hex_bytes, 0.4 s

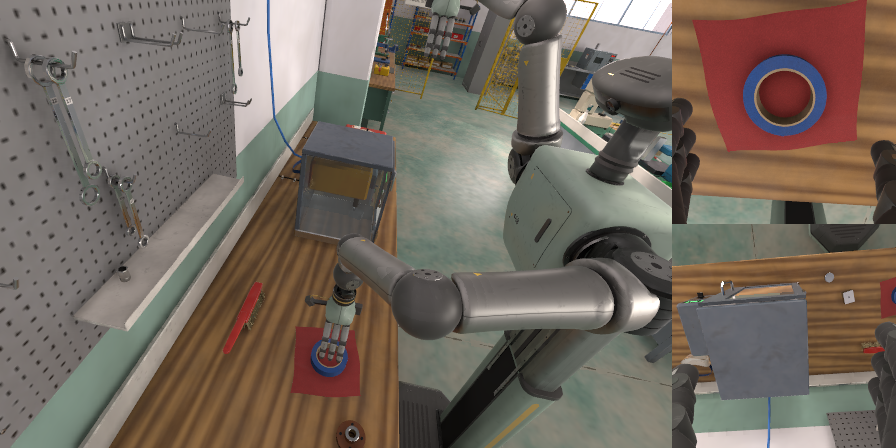R 323 127 1126, 0 100 0, -15 0 -99, 126, tips 0 -75 145, 23 74 147, 0 74 147, -23 74 147. L 117 790 546, 0 100 -1, 15 1 99, 126, tips 0 76 145, 23 -74 147, 0 -74 146, -23 -74 147. Camera 935, 9 60 80, 99 -15 0

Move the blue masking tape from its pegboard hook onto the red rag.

done
